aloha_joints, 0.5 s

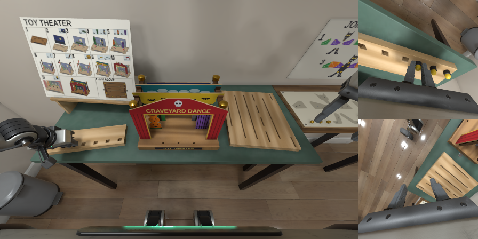R joints 85 92 -68 129 -79 103 -97, 290 -365 283, -1 0 -100, 71 70 -1, 60. L joints 76 87 -112 110 -126 43 -124, 369 442 40, 33 9 -94, -26 97 0, 16. Torso joints 424. Base. Head 0 52. Camera 115 0 530, 61 0 -79, 0 -100 0
[1.318, 1.514, -1.962, 1.923, -2.193, 0.748, -2.156, 0.15, 1.481, 1.610, -1.191, 2.245, -1.380, 1.801, -1.690, 0.55, 0.424, 0.000, 0.000, 0.000, 0.001, 0.909]

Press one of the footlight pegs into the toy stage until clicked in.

[1.360, 1.571, -1.901, 2.013, -2.143, 0.852, -2.200, 0.00, 1.482, 1.610, -1.191, 2.245, -1.380, 1.801, -1.690, 0.55, 0.424, 0.000, 0.000, 0.000, 0.001, 0.908]
